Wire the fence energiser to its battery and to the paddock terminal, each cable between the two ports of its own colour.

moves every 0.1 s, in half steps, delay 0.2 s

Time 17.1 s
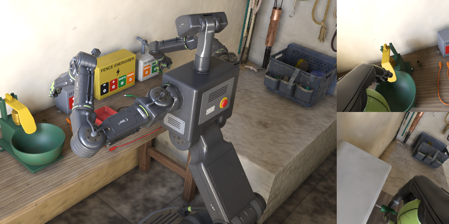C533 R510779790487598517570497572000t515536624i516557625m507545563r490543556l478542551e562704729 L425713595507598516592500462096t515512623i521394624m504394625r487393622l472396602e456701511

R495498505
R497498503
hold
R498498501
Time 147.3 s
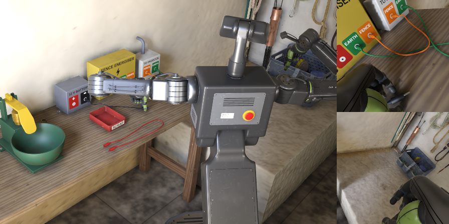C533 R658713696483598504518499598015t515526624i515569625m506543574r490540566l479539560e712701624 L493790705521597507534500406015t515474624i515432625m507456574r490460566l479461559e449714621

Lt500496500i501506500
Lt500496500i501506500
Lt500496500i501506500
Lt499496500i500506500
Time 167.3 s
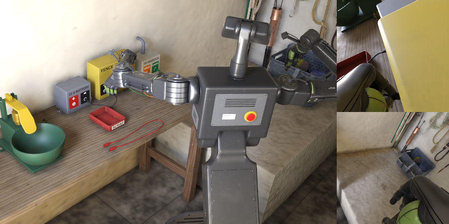C533 R658713695483598504518499598015t515526624i515569625m506543574r490540566l479539560e712701625 L448781719491596526559484579000t504451619i516447626m506455562r490457556l478458551e469720654

Li508535480
hold
L484490519
hold
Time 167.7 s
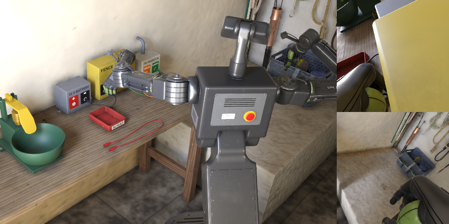C533 R658713696483598504518499598015t515526624i515569625m506543574r490540566l479539560e712701625 L446782720491596526558484579000t504450619i516447626m506455562r490457556l478458551e469720654

L482490519
hold
hold
L489490513t513484493i506531484m500500501
L494490508t512499500i503514493m500500502r500500503l500501501
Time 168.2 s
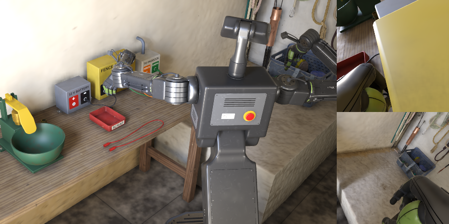C533 R658713696483598504518499598015t515526624i515569625m506543574r490540566l479539560e712701625 L446782720491596527559483579000t504450619i516447626m506455562r490457556l478458551e468720653

L502484499502502499500t509517505i500493499m500501506r500502505l501502505
L512476491499504498500t509523505i498485499m500502510r500503508l501502508
L519464485499512498500t510524505i497483500m500503506
L523460477498520501500t506515502i498488500m500501504r500501505e471480471
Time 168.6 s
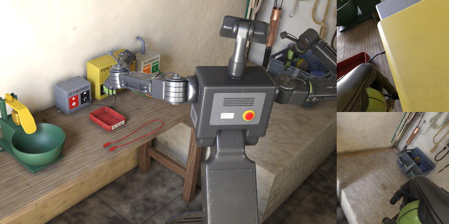C533 R657713697483599504518499598015t515526624i515569625m506543574r490540566l479539560e712701624 L447781719491596527559483579000t507458621i517444625m506456567r490458560l479460554e467720652

L522460475498532501500t502504500i499496500m500500502r500500502e468478465
L523462477498544501500t500499500i500501500e466478460
L521464480498550501500e467480457
L521466480498552501500m500499501e469480457
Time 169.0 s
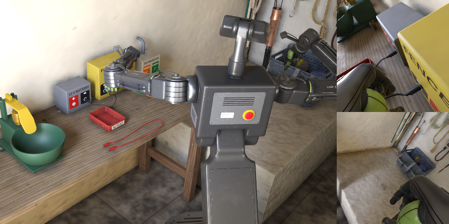C533 R658713697483598504518499598015t515526624i515569625m506543574r490540566l479539560e712701624 L452772715496596528573484566017t516476624i515430625m506457573r490460566l479461559e461716646

L520468482500548500500
L518470483500542500500
L515478488500532500500
L510486491500520500500
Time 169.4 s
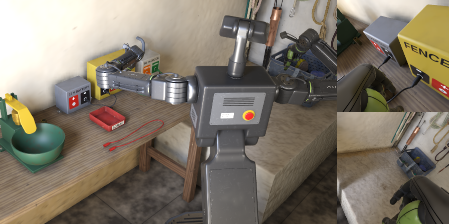C533 R657713696483598504518499598015t515526624i515569625m506543574r490540566l479539560e712701624 L457765711505596527592485535016t515475625i515431625m506457574r490460566l479461559e454712636

hold
L499496498500502500500
hold
hold
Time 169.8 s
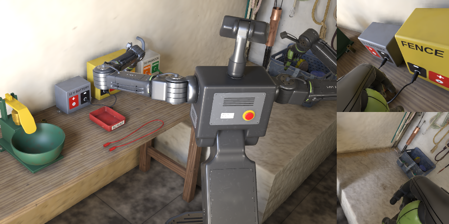C533 R657713696483598504518499598015t515526624i515569625m506543574r490540566l479539560e712701624 L459763710508596526596485523016t515475625i515432625m506457574r490460566l479461559e452711632

B499500501
B497507504
B492518509
B487532515
B483543520
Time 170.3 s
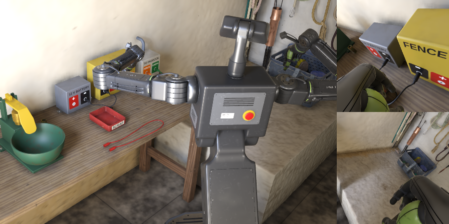C533 R656713697483598504517499599015t515526624i515569625m506543574r490540566l479539560e711701624 L457763708507596526596486524016t515475625i515432625m506457574r490460566l479461559e451710631

B479551524
B477555527
B476556527
B478554526
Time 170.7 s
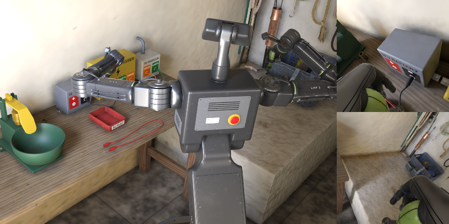C533 R630713689483599503510499599015t515526624i515569625m506543574r490540566l479539560e693701622 L431763688506596527594485530016t515475625i515432625m506457574r490460566l479461559e434710613

B480548523
B483539520
B488529514
B494516508
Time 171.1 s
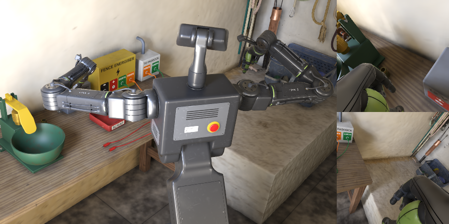C533 R603712680483599502503499600015t515526624i515569625m506543574r490540566l479539560e670701617 L404763664505596527592485537016t515475625i515432625m506457574r490460566l479461559e412710589

hold
hold
hold
hold
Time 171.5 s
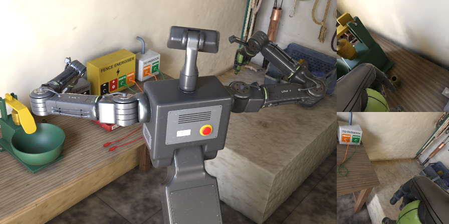C533 R596713677483599501501499600015t515526624i515569625m506543574r490540566l479539560e662701615 L398763657504596527591485539016t515475625i515432625m506457574r490460566l479461559e404710580

hold
hold
hold
hold
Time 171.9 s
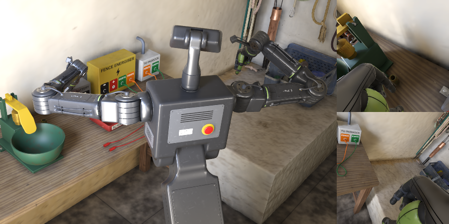C533 R596713678483598501501499600015t515526624i515569625m506543574r490540566l479539560e662701616 L398763658504596527591485539016t515475625i515432625m506457574r490460566l479461559e405710580

hold
L503498497500506500500
L509500493500516500500
L514502490500528500500
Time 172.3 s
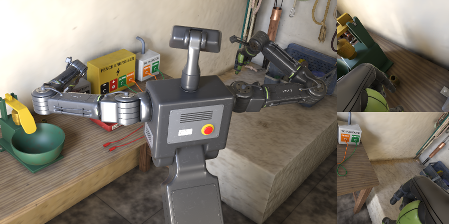C533 R596713678483598501501499600015t515526624i515569625m506543574r490540566l479539560e662701615 L398763658504596527591485539016t515475625i515432625m506457574r490460566l479461559e405710580

L520502488501540502500
L525502485501548502500
L529504484500554500500
L527504486500556500500
